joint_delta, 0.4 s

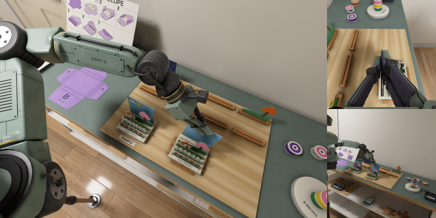R joints -62 109 77 125 -128 -42 -159, 636 -210 155, 16 -74 -65, -98 -20 0, 1. Torso joints 616. Base. Camera 382 -220 583, 44 31 -84, 64 -76 6

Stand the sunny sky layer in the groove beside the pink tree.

R495497510517510513497499
